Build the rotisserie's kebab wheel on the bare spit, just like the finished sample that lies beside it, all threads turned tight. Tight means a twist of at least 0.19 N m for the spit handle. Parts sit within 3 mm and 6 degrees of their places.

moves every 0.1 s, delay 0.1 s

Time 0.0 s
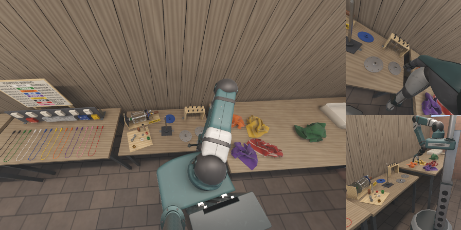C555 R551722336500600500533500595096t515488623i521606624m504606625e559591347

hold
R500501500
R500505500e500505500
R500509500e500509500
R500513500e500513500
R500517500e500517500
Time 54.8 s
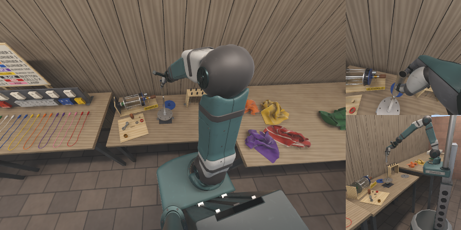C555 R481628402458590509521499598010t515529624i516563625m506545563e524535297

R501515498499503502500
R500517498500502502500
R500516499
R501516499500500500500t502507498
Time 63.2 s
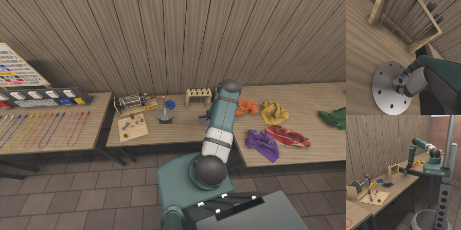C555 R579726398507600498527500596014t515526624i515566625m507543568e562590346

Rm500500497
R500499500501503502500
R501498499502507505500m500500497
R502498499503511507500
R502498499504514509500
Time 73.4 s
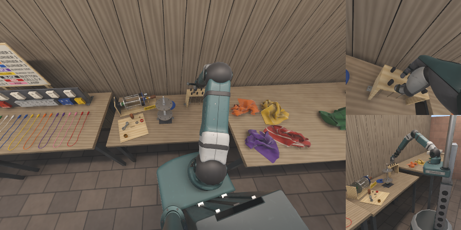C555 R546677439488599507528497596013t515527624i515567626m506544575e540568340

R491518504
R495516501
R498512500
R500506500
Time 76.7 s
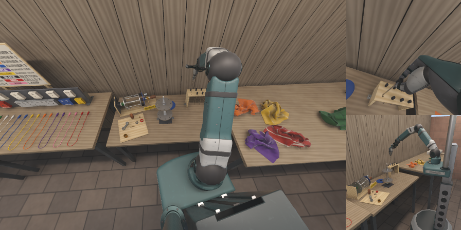C555 R539639439488599507524496597002t515534624i516557625m506544563e537552327

R455485484500493500500
R453486484500492500500
R452485484499492500500
R452485485499491500500
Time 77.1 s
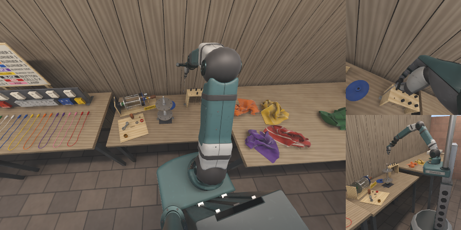C555 R520632431487599506513495599002t515534624i516557625m506544563e531546319

R452486485500491500500
R451486484500491500500
R451487483499491500500
R451490482499491501500
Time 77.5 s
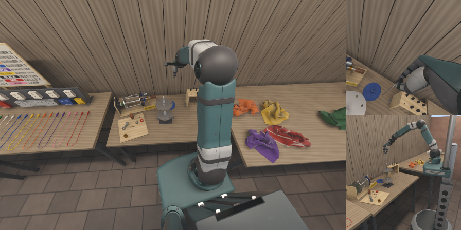C555 R499626425487599504499496600002t515534624i516557625m506544563e525543314

R451493479500491501500
R453496476500491501500
R457499472500491500500
R462505467500491500500
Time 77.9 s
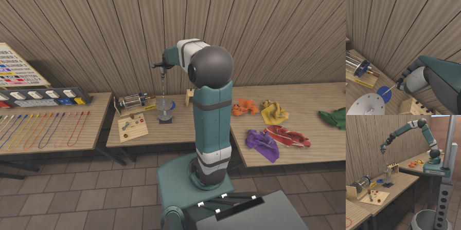C555 R479623415486599502485496599002t515534624i516557625m506544563e521540309

R469508467500493500500
R479509471499495501500
R487506480499497500500
R494503491
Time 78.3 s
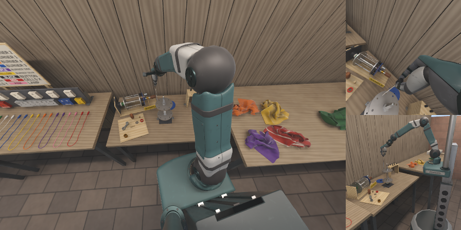C555 R468627402486599501476496597002t515534624i516557625m506544563e518538303

hold
hold
R499500499500500500500
R500503500
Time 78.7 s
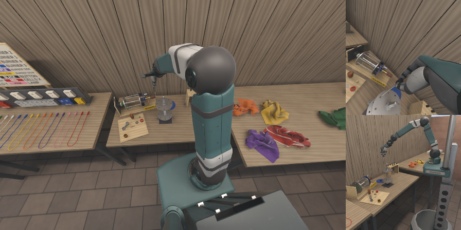C555 R467627401486599500475496597002t515534624i516557625m506544563e518538302

R500509501499500500500
R500514502
R499515502499500500500
R500514500
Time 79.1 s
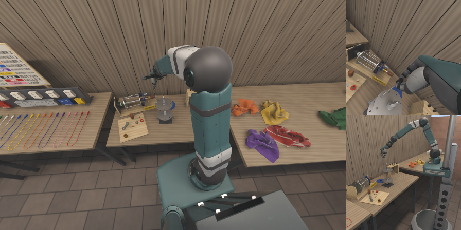C555 R467632401486599499475497597002t515534624i516557625m506544563e517538303

R500511500
R501508500500500500500
hold
Rt503513496i502488496m500501500
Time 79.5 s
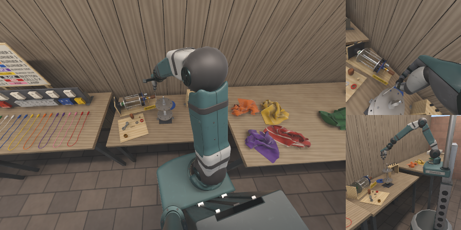C555 R467636401486599499475498597002t515534624i516557625m506544563e516540306

hold
hold
R500510500
R500521500
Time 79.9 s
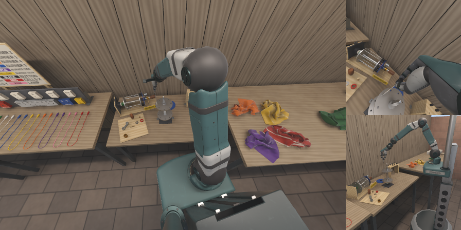C555 R467636401486599499475498597002t517534624i516557626m506545563e516540306

R500532501
R500539500
R501541500
R501540500
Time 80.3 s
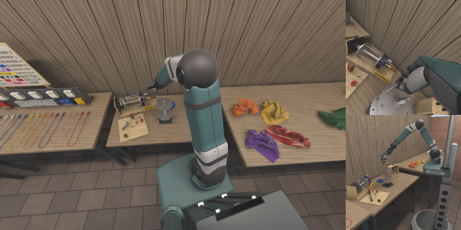C555 R467651401486599499475498597002t517534624i516557626m506545563e514544312

R500533500
R500523500
R501512500
hold
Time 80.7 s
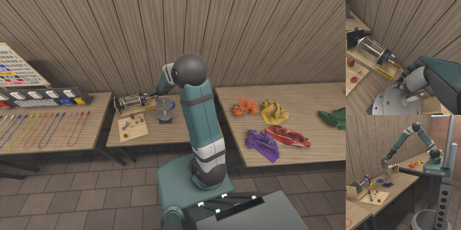C555 R467664401486599498475498597002t517534624i516557626m506545563e510549319

hold
hold
R500501499501500500500
R500503499502499500500
R500507499
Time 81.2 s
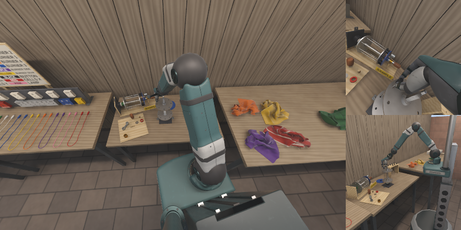C555 R467665401486599500475497597002t517534624i516557626m506545563e510550319

R500511500t501513496
R500513500
R500512500
R501507499
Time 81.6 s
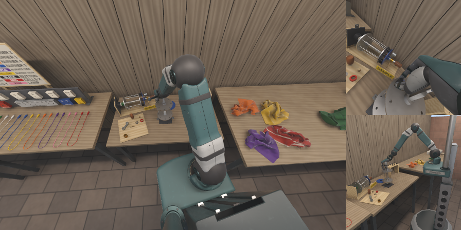C555 R467670401486599500474496597002t517534624i516557626m506545563e509552321

hold
hold
hold
R499505501
R499509501t500510497i501490497
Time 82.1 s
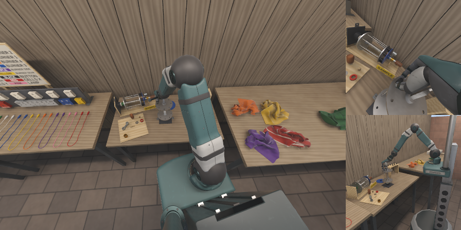C555 R468671401486599500474496597002t517534624i516557626m506545563e509552322

R500507501t500503499i500497499
Rt500499500i500501500
Rt500497500i500503500
Rt500495500i500505500
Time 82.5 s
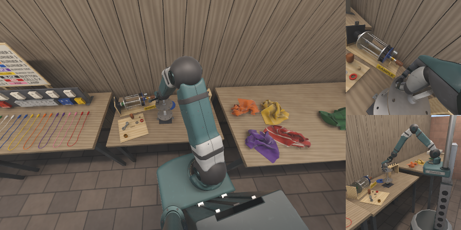C555 R467673401486599500474496597004t516533624i516558626m507545563e508554324

Rt500494500i500507499m500498503
Rt499497500m500499504
Ri499503500m500499507
Rt499501500i499500500m500500504
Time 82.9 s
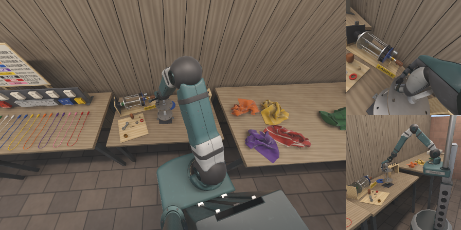C555 R467673401486599500474496597012t516528624i516565625m507544565e508554324

hold
Ri500499500m500500502
hold
Rm500500502
R500498500m500500502
R500489501m500500502
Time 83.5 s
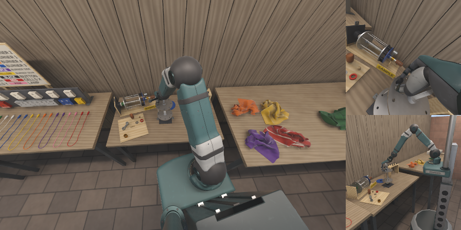C555 R467673401486599500474496597011t515528624i515565625m507543571e508554324

R499479503t500499500i500501500m500500502
R494475515501498499500m500500502
R491476528501497498500
R499484539501498497500
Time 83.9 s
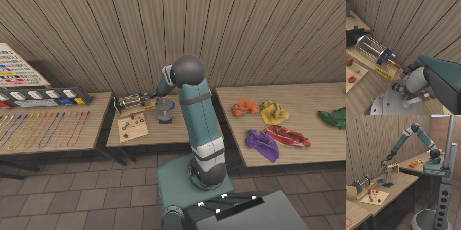C555 R466666404487599501473495596012t515528624i515566625m507543573e509552322

R511491545502500496500
R524498542502502496500
R534503535502503497500
R541506530502503496500
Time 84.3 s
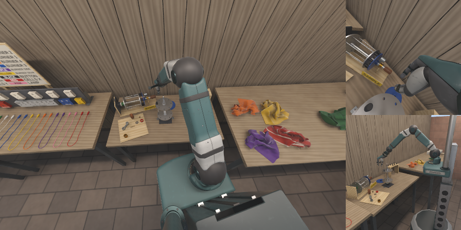C555 R470661422492600502473496596012t515528624i515567625m507543574e511557328

R545508526502503496500
R547510523501504496500
R548510521501504496500
R548511520501504496500
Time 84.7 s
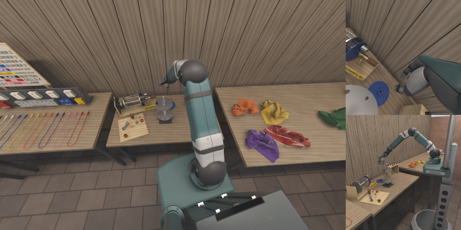C555 R489665434498600504477495597012t515527624i515567625m507543574e517562335

R549512519501503496500
R549511518501503496500
R549511517501503496500
R549511517501503496500
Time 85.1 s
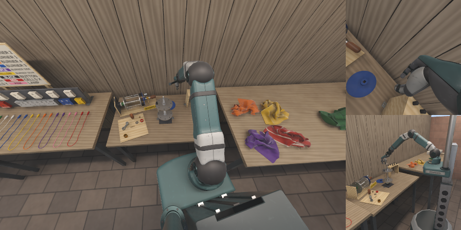C555 R510670442505600505482496598012t515527624i515567625m507543574e525567340

R548512517501503496500
R547512517500503496500
R545512516500502496500
R533516512501502497500
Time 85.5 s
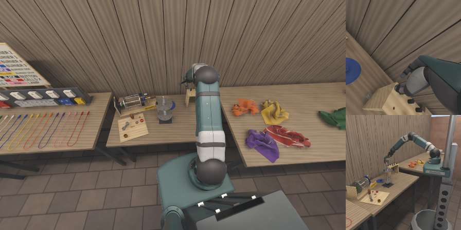C555 R531675450511599505486496599012t515527624i515567625m507543574e533575345

R520521507
R510520503
R504516501
R501508500
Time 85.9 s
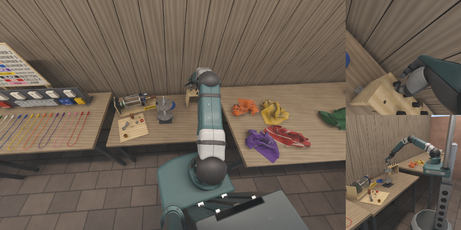C555 R541683453513599505488496599012t515527624i515567625m507543574e537583349

hold
R500500499
hold
hold
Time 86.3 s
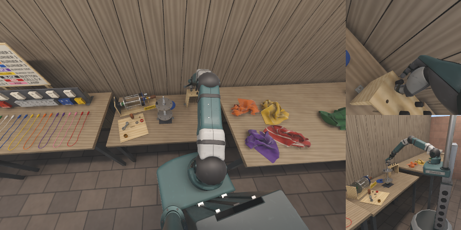C555 R541685453514599506488496599012t515527624i515567625m507543574e537584349

R501500499
R502501498500500500500t500505500i500495500
hold
Ri500495500
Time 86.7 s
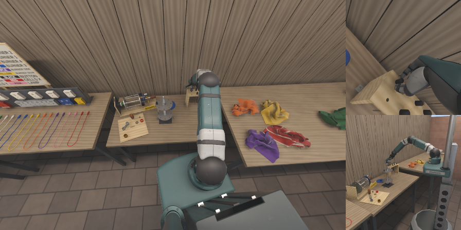C555 R542685453514599506488496599009t515530624i515564626m507543574e537584349

Rt500504500i501494500
Rt500504500i501495500
Rt500504500i501494500
Rt500502499i500496498
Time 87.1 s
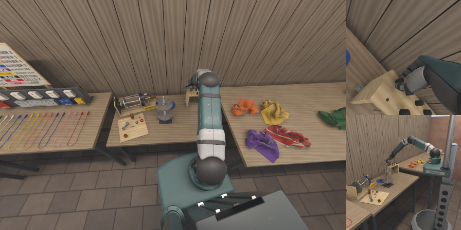C555 R542685453514599506488496599003t515533625i516559626m507543574e537584349

Rt501507497i501491496m500500498
Rt501512496i502487495m500500497
Rt501513496i502489496m500500497
Rm500500497
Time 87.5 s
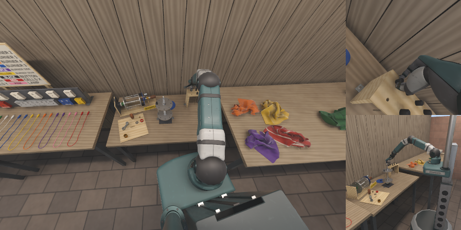C555 R542685453514599506488496599002t515534624i516557625m507543572e537584349

Ri502489496m500500497
Rt501508498i501493498m500500497
Rt500505499i500496499m500500497
Rm500500497
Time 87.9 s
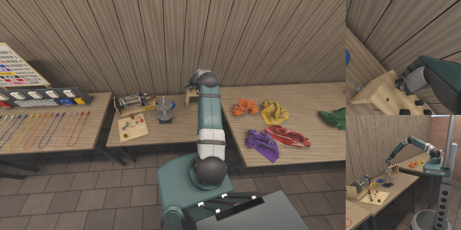C555 R542685453514599506488496599002t515534624i516558625m507544568e537584349

R500498499m500500497
R500489499t501505498m500501498
R500477500
R500462501
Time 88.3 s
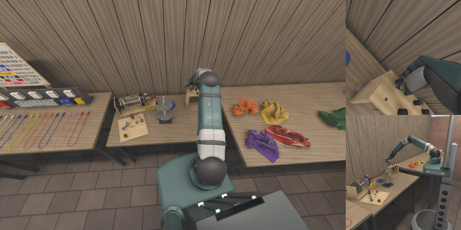C555 R542682453514599506488496599003t515534624i516558625m507544565e537583348

R500453500
R500448500t500506499i501494498
R500447500
R500446500
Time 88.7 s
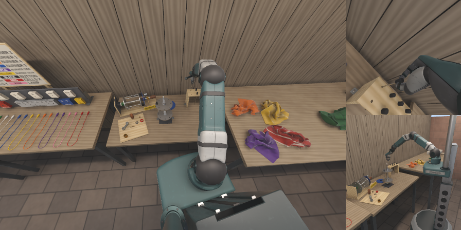C555 R542661453514599506488496599003t515533624i516558625m507545565e537572343

R498447499
R487455493499498500500
R474464485499496500500
R464475479500494500500
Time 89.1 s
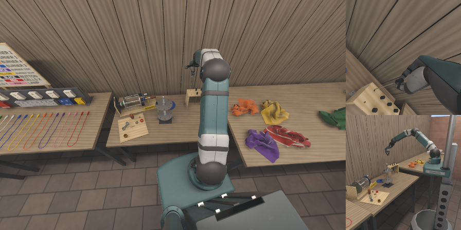C555 R537640451514599506486496599003t515534624i516558625m507545565e535562337

R459482475500493500500t501507498m500500499
R456485474499493500500i501493498
R454485473499492500500t501509497i501492497m500500498
R454485473499492500500t501510497i501491497
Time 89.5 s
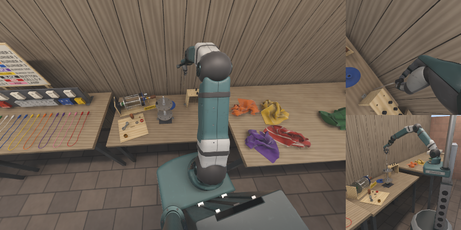C555 R520632440513599507476496597003t515534624i516558625m507545564e530552327

R454485474499492500500t501511496i502489496
R453486474499492500500t501512496i502488496
R453488473500491500500
R453491472500491500500
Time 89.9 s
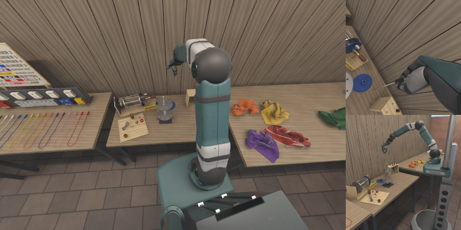C555 R500626428512599509463497593002t515535624i516558625m507545563e524545318

R452494472499491501500
R452500473499491500500
R455505474499491500500
R462507478500493500500
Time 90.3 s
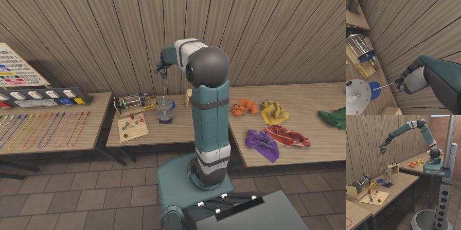C555 R480624416511599510451497587002t515535624i516558625m507545563e519541310

R472507483500495501500
R484505491500497500500t501510497i502490496
Rt501508498i501492497
R498500499t501504499i501496499
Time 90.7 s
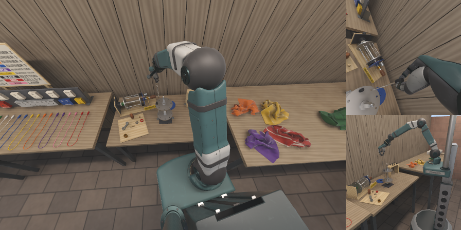C555 R471627411510599511445497583002t515534624i516558625m507545563e516541308

Rm500500501
hold
hold
R500506501
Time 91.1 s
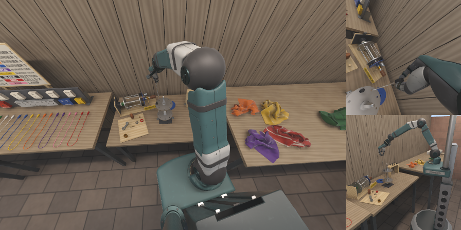C555 R470627410510599511445497583003t516534624i516559626m507545564e516541308

R501513501501501501500
R501515501
R501514501
R501513501i500494498m499500501
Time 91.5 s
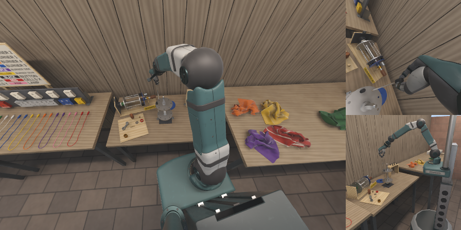C555 R470632411509599511445496584003t516534624i516559626m507545564e516542309

R500511500
R500506500
hold
hold
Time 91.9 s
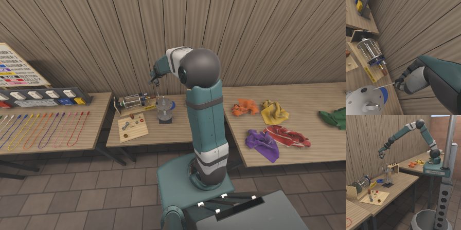C555 R470636411510599511445496584003t516534624i516558625m506545565e515543311

R501510500501499500500
R501521500
R500532500
R500538500
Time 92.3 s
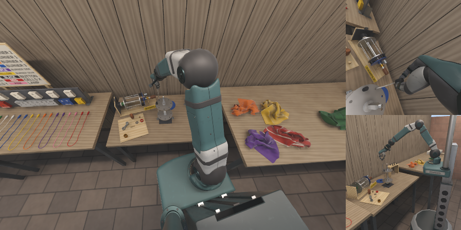C555 R471642411510599512445495583003t516534624i516558625m506545565e514544313

R500542500
R500540500500500500500
R500532500
R500523500
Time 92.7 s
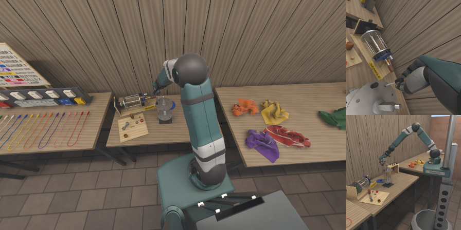C555 R471660411510599512445495583003t516534624i516558625m506545565e511550320

R500512499
R500504499
hold
hold
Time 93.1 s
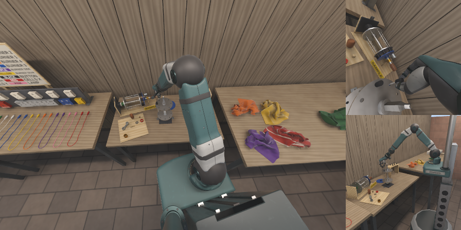C555 R471664411510599512445495583003t516534624i516558625m506545565e510553323

R500504501499500500500
R501509501
R501510501499500500500
R500509501499500500500
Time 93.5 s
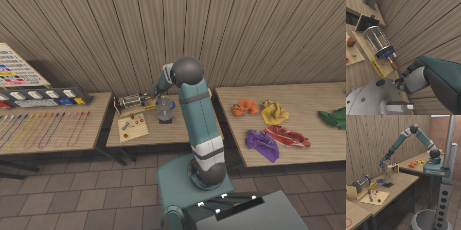C555 R471667411510599511445496583003t516534624i516558625m506545565e509554324

R500509500
R500509500
R500505500
R500501500
